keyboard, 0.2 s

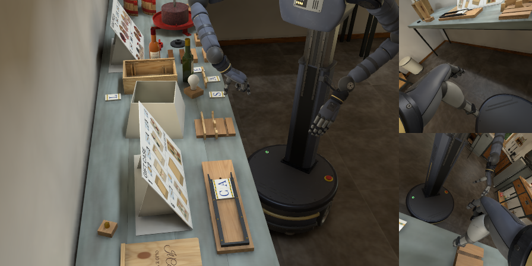R 172 1070 1696, 1 100 0, 100 -1 0, 63, tips 15 -6 124, 15 100 125, 6 44 74, -10 40 66, -22 39 59. L 526 1188 1610, -28 95 15, 50 1 87, 96, tips 15 12 123, 21 -106 124, 4 -106 125, -12 -107 122, -28 -104 102. Base. Camera 1960, 0 61 79, 100 0 0

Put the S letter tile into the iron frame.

B -38 1 -2.2
